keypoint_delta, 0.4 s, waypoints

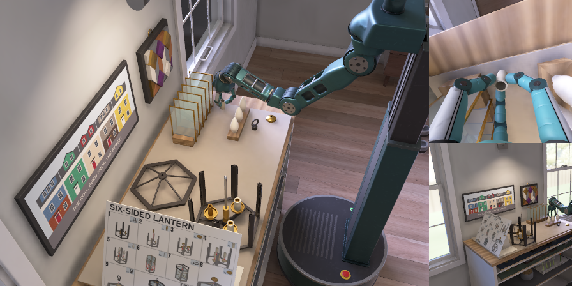R -1 1241 1484, -6 99 11, 46 13 -88, 20, tips 0 -18 153, 17 10 152, -16 9 153. Base. Camera 2116, -2 71 70, 100 3 0

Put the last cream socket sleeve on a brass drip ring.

R500479500507503486492499514t500507497i494496497m508495496 B500500500
